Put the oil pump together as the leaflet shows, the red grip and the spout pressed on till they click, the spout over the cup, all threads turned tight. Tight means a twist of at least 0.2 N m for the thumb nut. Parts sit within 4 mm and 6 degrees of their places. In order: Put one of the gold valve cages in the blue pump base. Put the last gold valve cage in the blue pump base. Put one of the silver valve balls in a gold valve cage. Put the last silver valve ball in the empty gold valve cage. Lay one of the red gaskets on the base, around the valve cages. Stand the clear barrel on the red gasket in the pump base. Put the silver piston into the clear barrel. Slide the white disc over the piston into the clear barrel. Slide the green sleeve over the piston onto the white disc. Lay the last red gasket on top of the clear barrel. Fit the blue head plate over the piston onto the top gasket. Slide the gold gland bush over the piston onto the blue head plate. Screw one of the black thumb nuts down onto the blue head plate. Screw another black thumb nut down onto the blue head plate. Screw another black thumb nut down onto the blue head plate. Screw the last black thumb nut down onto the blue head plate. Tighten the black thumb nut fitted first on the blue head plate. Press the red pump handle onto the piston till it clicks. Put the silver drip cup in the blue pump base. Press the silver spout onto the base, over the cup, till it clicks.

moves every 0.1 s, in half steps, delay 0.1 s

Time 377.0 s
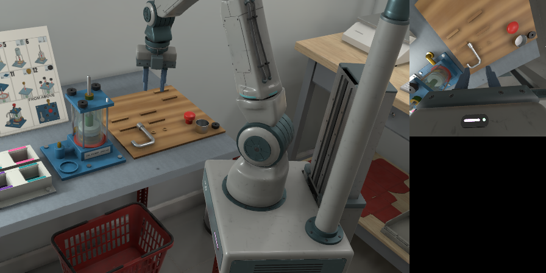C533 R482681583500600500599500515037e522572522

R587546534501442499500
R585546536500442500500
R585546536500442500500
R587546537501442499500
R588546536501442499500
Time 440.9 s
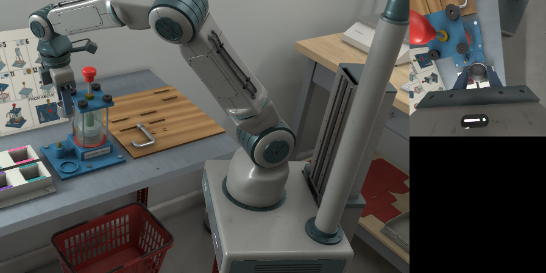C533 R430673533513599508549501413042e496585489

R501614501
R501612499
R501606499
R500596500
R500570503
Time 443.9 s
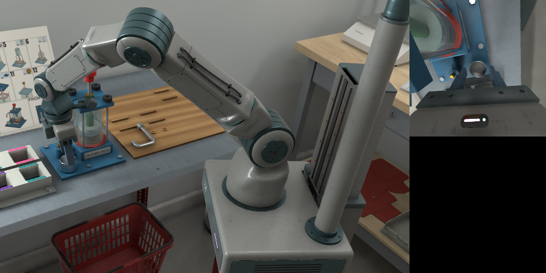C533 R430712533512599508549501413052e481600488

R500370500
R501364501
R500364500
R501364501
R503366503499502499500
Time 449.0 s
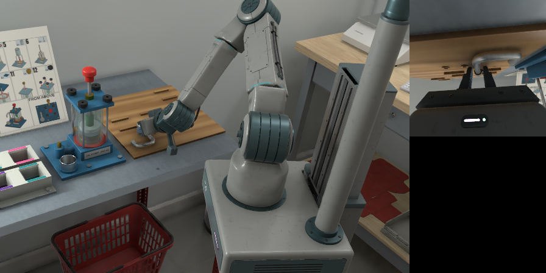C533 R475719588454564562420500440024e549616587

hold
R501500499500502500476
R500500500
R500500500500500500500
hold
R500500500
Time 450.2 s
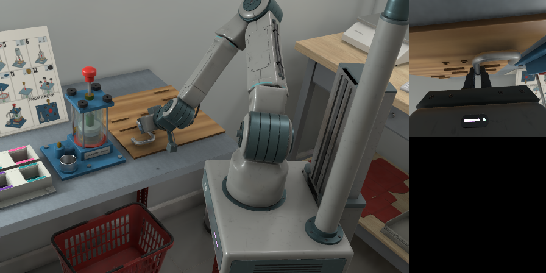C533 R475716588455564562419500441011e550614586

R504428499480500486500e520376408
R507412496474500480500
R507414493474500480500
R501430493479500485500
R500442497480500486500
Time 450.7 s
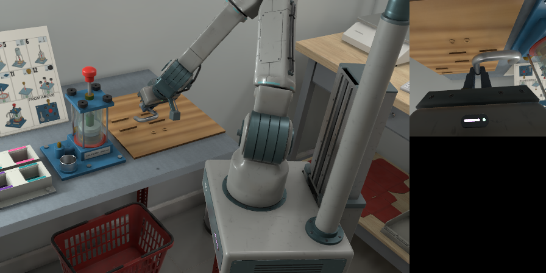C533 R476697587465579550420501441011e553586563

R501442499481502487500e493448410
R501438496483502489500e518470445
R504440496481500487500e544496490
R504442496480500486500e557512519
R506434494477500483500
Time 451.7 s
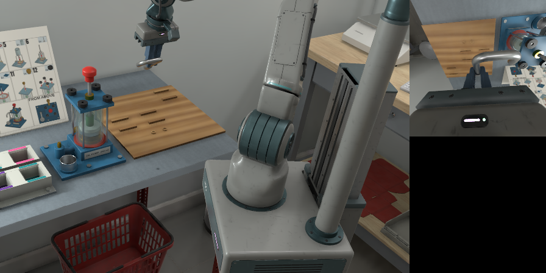C533 R478658585491599513420501440011e566579552

R454432461481464482500
R433462451491450489500
R420486444497442494500
R416496443499438499500
R416498443500438500500
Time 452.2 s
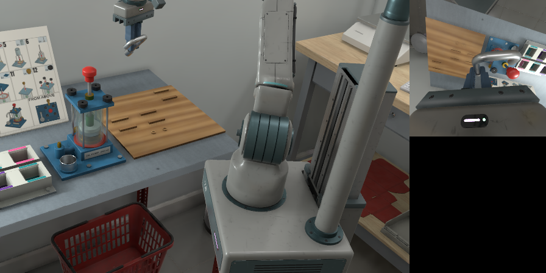C533 R466646575501600501444501417011e552585561

R414498444500438500500
R416498443500438500500e417526511
R416498443500438500500
R416498443501438501500
R416498443499438501500
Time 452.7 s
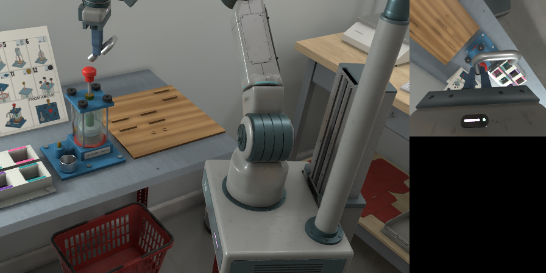C533 R442645559501600501500501400011e531592566

R416500446500438500500
R417504444501440499500e408526471
R424518449503444494500e408526463
R442544460508454486500
R462574476514468477500
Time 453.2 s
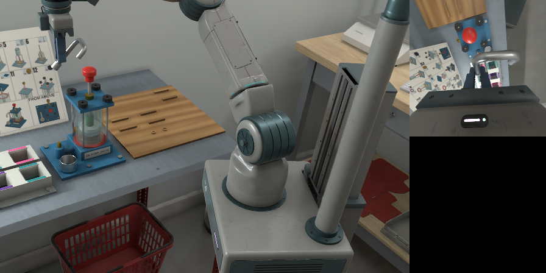C533 R422647546504600503549501413011e508600561

R486598492521484470500
R500610500525494466500
R509614506526498464500
R509614506526500464500e433558468
R510612507526500464500e432564464
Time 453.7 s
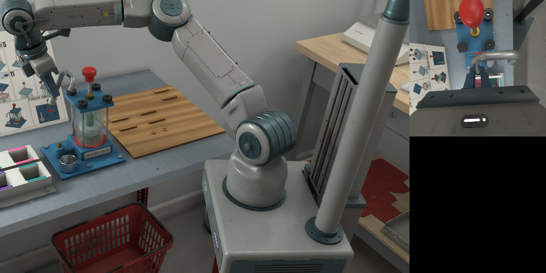C533 R419670545527594520559501419011e489613555

R509606506525500466500e434570461
R507596504522500469500
R506578503518500476500
R504554501511500486500
R501532501
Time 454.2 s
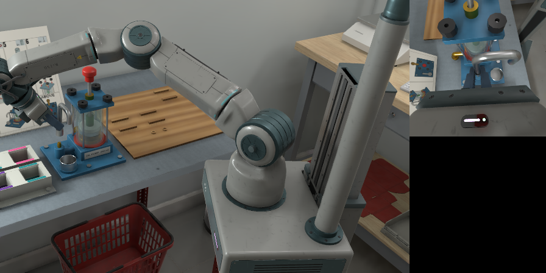C533 R421695546551577537559500419011e474630546

R499514501
R500504500
R500500500
hold
hold
R499508499
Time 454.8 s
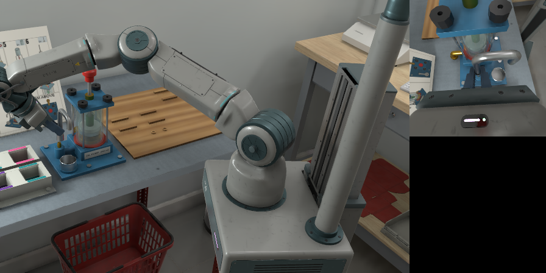C533 R421699546553576539559501419011e473633545

R496514496503502500500
R497518497
R499516499
R500518500
R500522500
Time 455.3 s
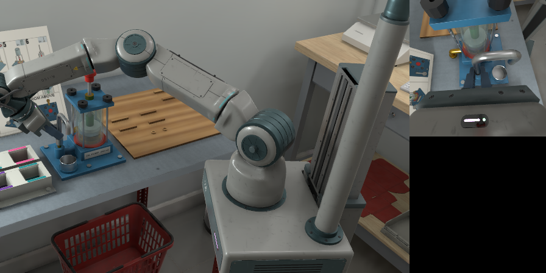C533 R421703546553575539558502419011e472635545

R500524500
R500524500
R501526501
R503532503
hold
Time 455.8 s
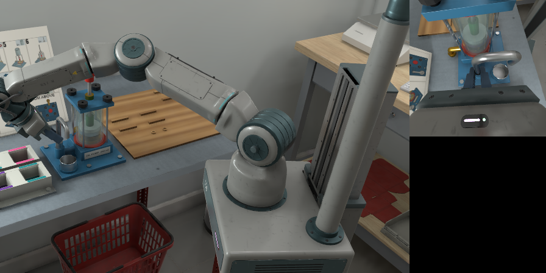C533 R420705545553574540558502419011e470638544

hold
R501532501
hold
hold
R501520501
R501510501e507490507
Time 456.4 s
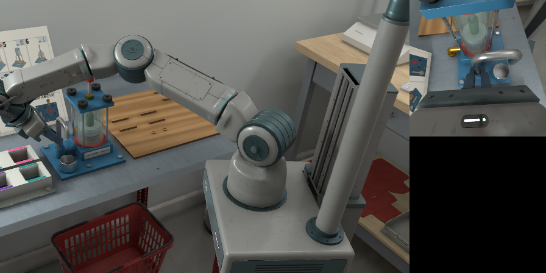C533 R420706546554574540558502419012e470639544

R501502501
R501494501
hold
hold
hold
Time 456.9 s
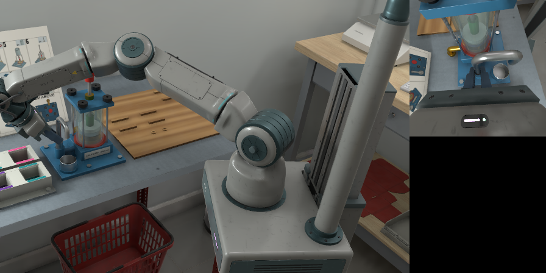C533 R420706546553575539558502419012e471637544

R501496501500500500517
R503498503
hold
R499498499
R489488492
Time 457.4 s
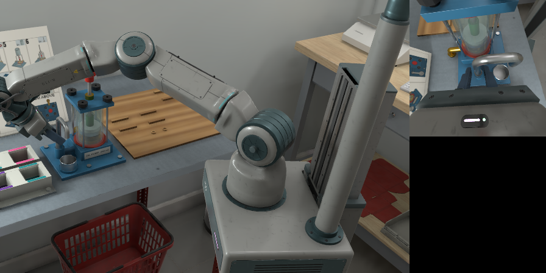C533 R421706546553575539558502419029e471637545

R479470482
R466448472
R456430465499500501500e477490441
R454412467494500509500e487468445
R460400472490500516500e501450459
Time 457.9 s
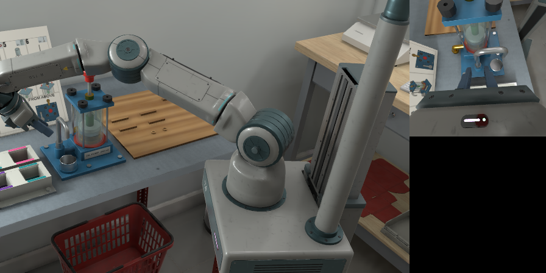C533 R413694540553576538558501418029e468636537

R470396479486500520500e514444480
R477404483485500521531e517448494
R483428489487500516500
R490454493493500510500
R494480497
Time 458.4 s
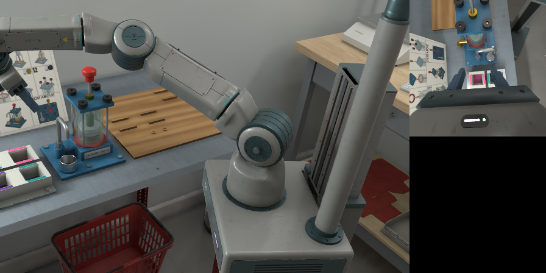C533 R407672535540587530558501418060e470624532

hold
R501500501500500500500
hold
hold
hold
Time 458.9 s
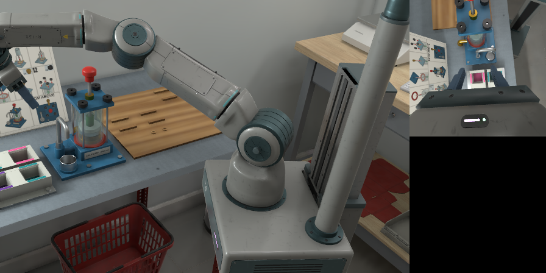C533 R406670535539587529558501418060e470623531

hold
hold
hold
hold
hold
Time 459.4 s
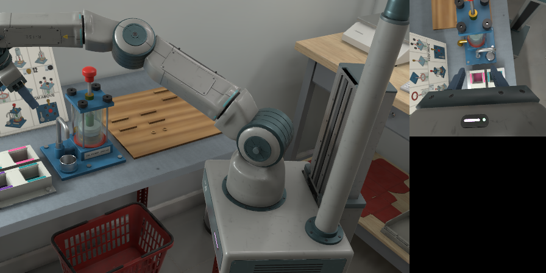C533 R406670535539587529558501418060e470623531

hold
hold
hold
hold
hold
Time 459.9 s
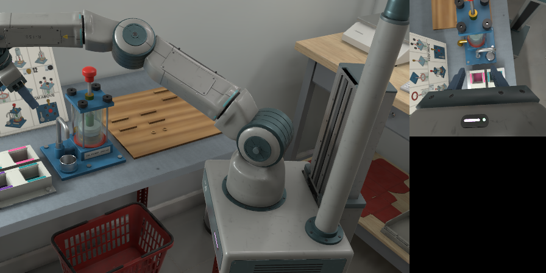C533 R406670535539587529558501418060e470623531

done
